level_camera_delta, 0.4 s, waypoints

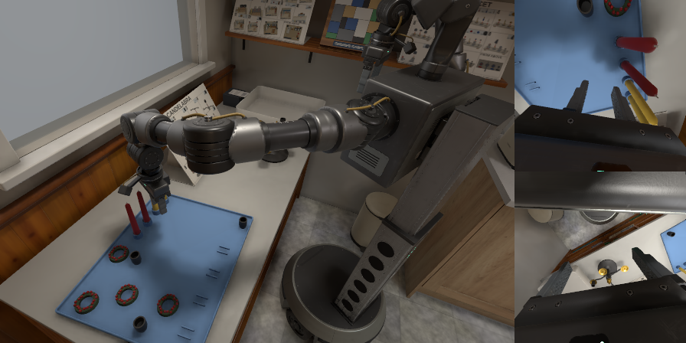R 389 304 844, 0 100 0, -61 0 -79, 110. L -264 638 564, 1 100 1, -68 0 73, 43. Base. Camera 766, 5 64 77, 100 -8 0

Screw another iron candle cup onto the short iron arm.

R500500500 L454536381499456501500 B500500500
